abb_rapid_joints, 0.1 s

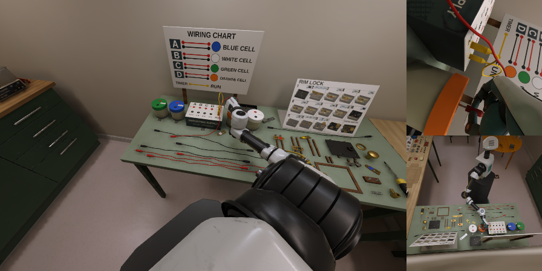R joints -6 47 85 -34 -35 12, 460 -633 136, 21 -92 -32, 98 20 4, 0, tips 18 34 107, 19 53 109, 7 45 63, -10 43 56, -22 42 51. Torso joints 409. Base. Head -38 50. Camera 55 -53 657, 50 -39 -77, -61 -79 0
MoveAbsJ [-6.1,46.9,84.7,-34.0,-34.8,12.1], vmax, fine, tool0;
g_MoveTo 0.3;
Set_thumb [18.1,33.6,106.8];
Set_index [19.1,53.0,109.4];
Set_middle [6.5,44.8,62.8];
Set_ring [-10.3,43.1,55.9];
Set_little [-22.3,42.2,50.9];
Set_torso [409.4];
Set_base [0.0,0.0,0.0];
Set_head [-37.9,49.9];

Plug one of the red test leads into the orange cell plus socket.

MoveAbsJ [-5.9,46.6,84.3,-34.2,-34.4,12.2], vmax, fine, tool0;
g_MoveTo 0.0;
Set_thumb [19.1,49.4,96.7];
Set_index [23.2,33.0,94.0];
Set_middle [6.5,44.8,62.7];
Set_ring [-10.6,42.6,55.7];
Set_little [-21.7,41.7,50.9];
Set_base [-0.1,-0.1,0.0];
